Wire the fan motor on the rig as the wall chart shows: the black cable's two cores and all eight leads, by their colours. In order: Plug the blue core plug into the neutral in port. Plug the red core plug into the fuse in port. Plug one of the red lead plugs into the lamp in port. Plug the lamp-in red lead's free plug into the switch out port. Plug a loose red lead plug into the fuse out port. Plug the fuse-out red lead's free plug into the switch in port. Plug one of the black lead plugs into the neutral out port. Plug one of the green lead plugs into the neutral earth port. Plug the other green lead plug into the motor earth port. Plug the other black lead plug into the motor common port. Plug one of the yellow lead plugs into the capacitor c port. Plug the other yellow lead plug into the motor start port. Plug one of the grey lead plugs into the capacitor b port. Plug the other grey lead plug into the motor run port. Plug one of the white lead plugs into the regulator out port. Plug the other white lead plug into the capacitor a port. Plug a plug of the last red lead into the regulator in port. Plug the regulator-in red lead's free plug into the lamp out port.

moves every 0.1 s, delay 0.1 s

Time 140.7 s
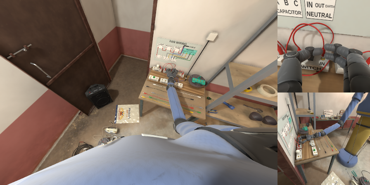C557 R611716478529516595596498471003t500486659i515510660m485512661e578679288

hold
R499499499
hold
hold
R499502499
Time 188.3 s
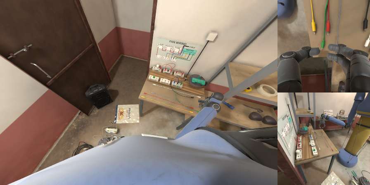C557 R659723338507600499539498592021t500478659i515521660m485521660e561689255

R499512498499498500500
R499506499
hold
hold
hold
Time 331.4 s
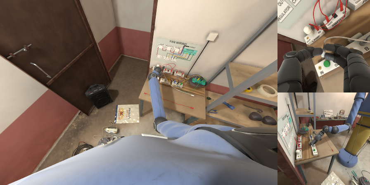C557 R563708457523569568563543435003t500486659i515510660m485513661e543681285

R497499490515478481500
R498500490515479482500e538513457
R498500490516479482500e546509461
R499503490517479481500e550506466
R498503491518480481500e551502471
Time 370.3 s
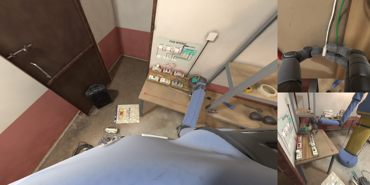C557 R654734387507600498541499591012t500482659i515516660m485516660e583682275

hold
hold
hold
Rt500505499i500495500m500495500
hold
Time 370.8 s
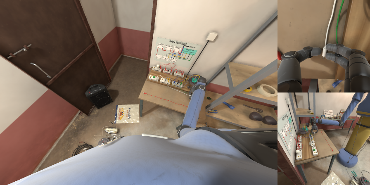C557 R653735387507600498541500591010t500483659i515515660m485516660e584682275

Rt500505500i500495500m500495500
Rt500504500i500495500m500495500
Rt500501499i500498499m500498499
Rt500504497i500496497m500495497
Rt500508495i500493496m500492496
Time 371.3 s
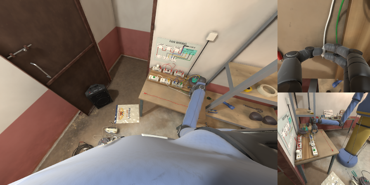C557 R653735387507600497541500591003t500485659i515510660m485512661e584682275

Rm500492496
R500498499
R500496499
R499493499
R499491499
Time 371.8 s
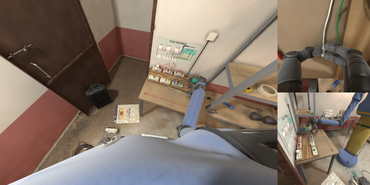C557 R654734387507600497541500591003t500485659i515510661m485512661e584682275

R499489499
R499486499
R499486500
R499490500
hold
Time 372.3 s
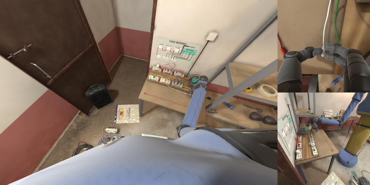C557 R654728387507600497541500591003t500485659i515510661m485512661e584682276

hold
R499497499
R495485500501502500500
R489472502504505499500
R477464506511512496500
R465465509517520495500
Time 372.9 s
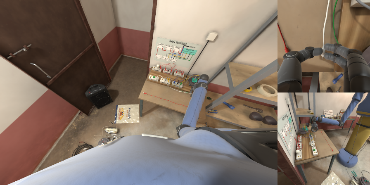C557 R650721388508600501545495589003t500485659i515510661m485512661e580683274

R454469514521524495500
R447474517522524496500
R443480519523522497500
R443485520523521499500
R446490520522519500500
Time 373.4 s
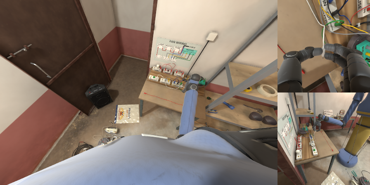C557 R626707398522592532574463556003t500485659i515510661m485512661e582686255

R450492520521517501500
R452494520520515502500
R452496521521514502500
R452498522522514502500e528488519
R451501523525515504500e497499522
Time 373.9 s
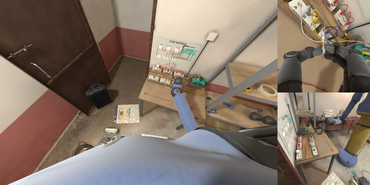C557 R600704410534576555586451515003t500485659i515510661m485512661e608678255

R449502524528515505500e465511516
R454504524529515505500e452516507
R461506524530514505500e449514503
R470508523531512506500e457511502
R477509523531510506500e463508505
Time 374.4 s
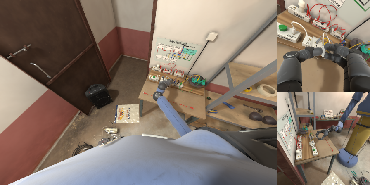C557 R579706425546546576588463469003t500485659i515510661m485512661e587684261

R485511522532509507500e469505509
R491511522531507507500
R499512524524504505500
R505511525516502503500
R508508521
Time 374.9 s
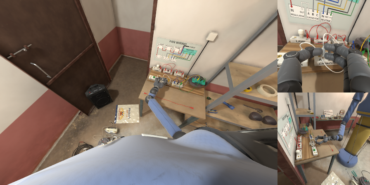C557 R574711438554512583584494446003t500485659i515510661m485512661e573685269

R508504514503500500500
R504501507
hold
hold
hold
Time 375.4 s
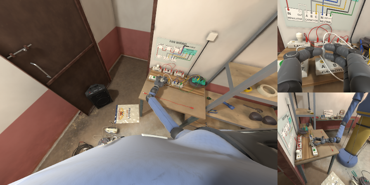C557 R577713443554508584584497446003t500485659i515510661m485512661e572685273

hold
R498502498
R497506497
R498507498e500499503
R500505501
R501504501
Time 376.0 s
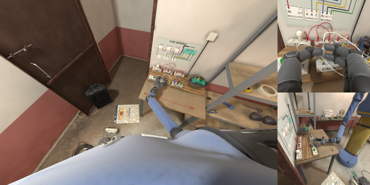C557 R577716443554508584584497446003t500485659i515510661m485512661e572685273

R500503500
R499501499
hold
hold
hold
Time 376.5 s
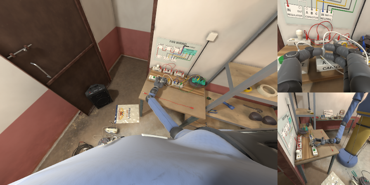C557 R577717444554508584584498446003t500485659i515510661m485512661e571685274

hold
R500503498
R500506498
hold
hold
hold
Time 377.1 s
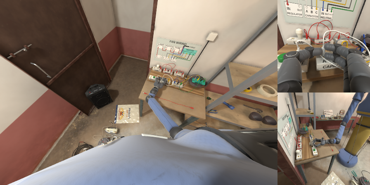C557 R577719443554508584584498446003t500485659i515510661m485512661e571685274

hold
hold
hold
hold
hold
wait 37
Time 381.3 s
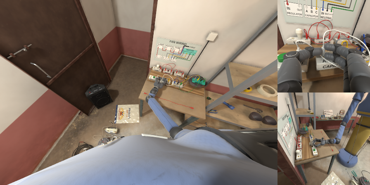C557 R577719443554508584584498446003t500485660i515510661m485512661e571685274

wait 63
Rt500507496i500495497m500494497
Rt500502497i500501498m500500498
Rt500496499i500507499m500505499
Rt500495500i500508500m500507500
Rt500494500i500508500m500507500
R499499499t500497500i500506501m500504500
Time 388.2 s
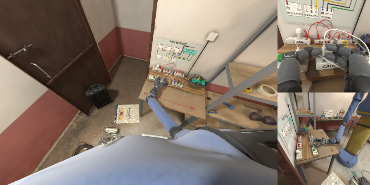C557 R577719443554508584584497446012t500482659i515516660m485517660e571685274

Ri500502500
hold
R500495501i500499500
R502489504
R503488505
hold
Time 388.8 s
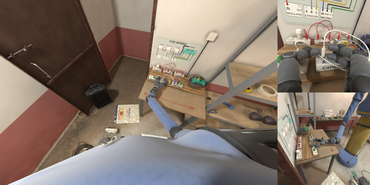C557 R578717444554508584584497446017t500479658i515519660m485519660e571684274

Rm500499500
R499497499
hold
hold
Rt500501500i500499500
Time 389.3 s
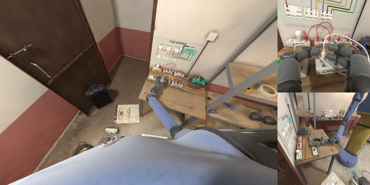C557 R578716445554508584584497446017t500480658i515519660m485518660e571684274

Rt500505500i500495500m500495500
hold
Rt500504500i500495500m500495500
Rt500501500i500495500m500495500
Rt500498500i500495500m500501500
Ri500495500m500501500
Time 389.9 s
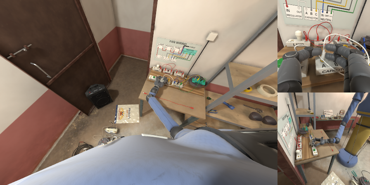C557 R578716445554508584584497446007t500483659i515511660m485514661e571684274

Ri500495500
Ri500495500
Ri500495500
Rt500502499i500499499m500499499
Rt500510495i500494496m500493496
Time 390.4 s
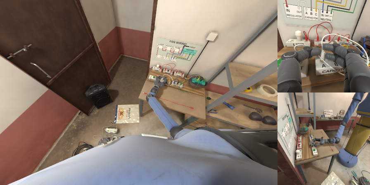C557 R578716445554508584584497446006t500481659i515506661m485515660e571684274

Rt500514493i500491494m500489495
R499499499t500510495i500493496m500493497
R499500499m500493497
R499503499t500509495i500493496
R499506499t500511494i500492495m500491496
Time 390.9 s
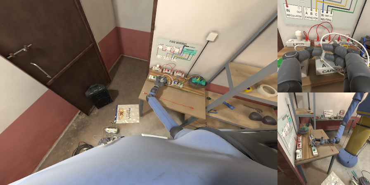C557 R578716445554508584584497446001t500485658i515505659m485513659e571684274

R499510498t500513493i500490494m500489495
R500512498t500515491i500488493m500487494
R500512498t500517490i500487492m500485493
Rt500518488i500485490m500484491
R500505499t500517490m500484492e504500502
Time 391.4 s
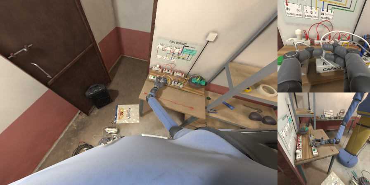C557 R578719446554508584584498446000t500487657i515505660m485513659e570684276

R501499499t500515491i500487492m500486493
R501497499t500513493i500489493m500487494
Rt500511494i500490494m500489495
R500497499t500508496i500492495m500491496
Rt500506497i500494496m500493497
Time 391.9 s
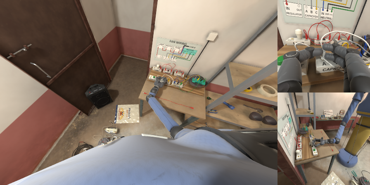C557 R578718445554509584584497446000t500487657i515505660m485513659e571684275

Rt500505498i500495497m500494498
hold
R500498500500500500500t500504499i500495497m500495498
Rt500502500i500497498m500497499
hold
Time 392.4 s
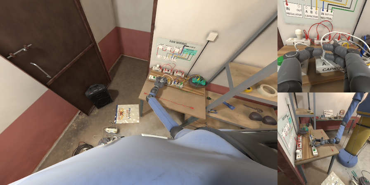C557 R578718445554509584584497446001t500486658i515506661m485513660e572684274

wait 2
Rt500502499i500498498m500498499
Rt500497500i500505499m500502500
Rt500493501i500512499m500507500
R500498500t500493501i500513499m500508500
Rt500494501i500511500
Rt500497500i500505500
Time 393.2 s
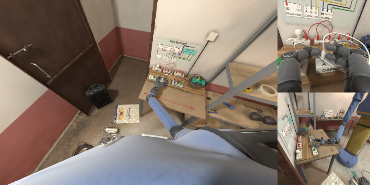C557 R578718445554509584584497446017t500479659i515518660m485519660e571684275

hold
hold
R497497496
R494496491
R490494484
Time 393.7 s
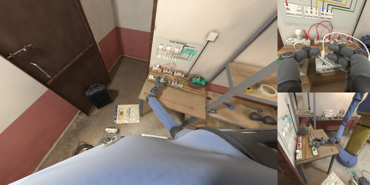C557 R577717443554509584584497446021t500477658i515521660m485521660e571685273

R486490478
R484485476
R484478477e501502484
R484475478498496506500e514502477
R482474479493490516500e531501466
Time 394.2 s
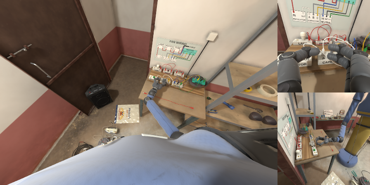C557 R569709432552512585585499448021t500477658i515521660m485521660e573687263

R480475477489487523500e536499463
R477475475487488525500e529497468
R473479474484491525500e514499477
R469483475482495525500e498502487
R467487476481500524500e480504499
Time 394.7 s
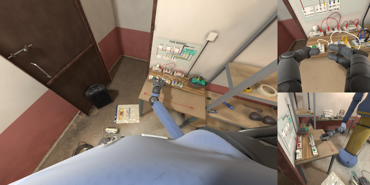C557 R557700422526545585588525460021t500477658i515521660m485521660e582686250

R466492477479505522500e466504511
R468496479479508520500e482500532
R469499481481511518500e521490557
R474503484482514515500e552479575
R481505488484514512500e559470579
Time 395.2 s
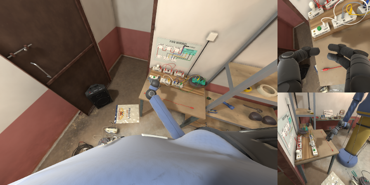C557 R539699409511579561567539437021t500477658i515521660m485521660e585684268

R485506490486514510500e547470566
R485507490486515510500e527478547
R482508489485519511500e505486535
R480512489484523512500
R481514491484525512500
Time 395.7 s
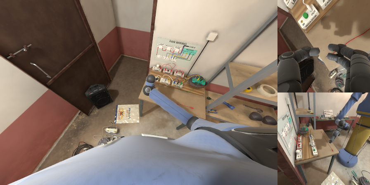C557 R530705403509593537536531412021t500477658i515521660m485521660e599672292

R483517492485525512500e468508508
R487519494486526511500e465512499
R489521493487527510500
R491520496488527510500e465510496
R493521497490525509500e463511491
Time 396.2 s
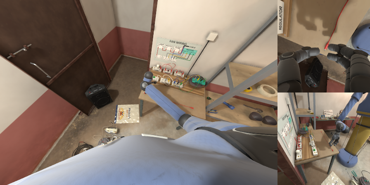C557 R523716399500599511486510402021t500477658i515521660m485521660e584676294

R495521497492521507500e468509491
R497519497495515504500e476506494
R498517498
R499513499499502500500
R499506499
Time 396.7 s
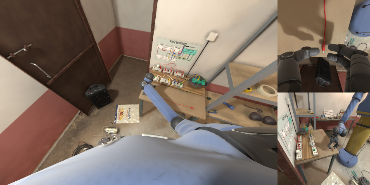C557 R522727398493600502464499407021t500477658i515521660m485521660e573679290

hold
hold
hold
hold
R498506500t500502500i500499500
R496512500t500504499i500498499m500498499
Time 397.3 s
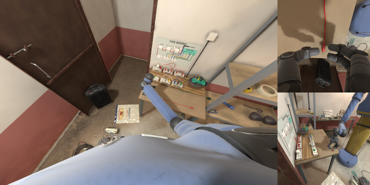C557 R522727398493600502463500407021t500477658i515521660m485521660e571680290

R496514499t500502500i500498500m500498500
R498512499t500503499i500498499m500498499
R500510499t500505497i500496498m500496498
R500507499t500499501i500500501m500500501
Ri500501501
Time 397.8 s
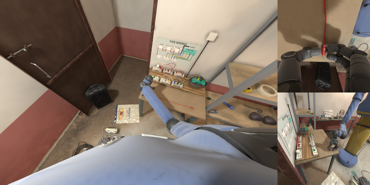C557 R521734399493600502463499407012t500483656i515517659m485518658e564681287

R499500499
hold
hold
Rt500506500i500495500m500495500
hold
Ri500495500m500495500
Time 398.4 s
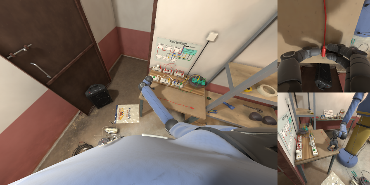C557 R521735399493600502463500407012t500482659i515517660m485517660e564681287

Rt500504500i500495500m500495500
Ri500495500m500495500
Rt500498500i500495500m500500499
Rt500501498i500499499m500498498
Rt500503497i500499498m500497498
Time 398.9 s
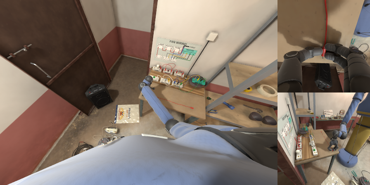C557 R521735399493600502463500407005t500485659i515511661m485513660e564681287

R499498499
R500495499t500503499i500499499
R500492499i500498499m500497499
R499490500t500504498m500496498
R498488499i500497499
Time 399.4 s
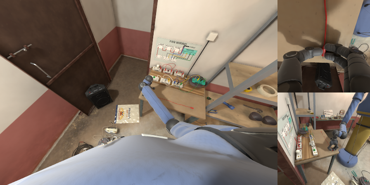C557 R521733399494600502463500407004t500486658i515511660m485513660e566681288

R499486499
R500488499t500505498m500495498
R499493499
Rt500506497i500496498m500494497
hold
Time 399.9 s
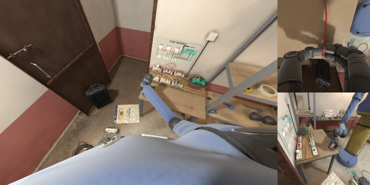C557 R521729399493600502463500407004t500486659i515511660m485513661e570680290

Rt500507496i500494497m500492496
R500492500501499500500
R500480501502497499500
R500471504505490498500
R500470507510481498500
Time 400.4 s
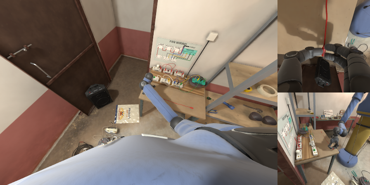C557 R521722400495600505470504405003t500486659i515511660m485513661e575678291

R499473509514474497500
R499475512516472495500
R499478515517473493500
R500480519518474493500
R500484521519476491500
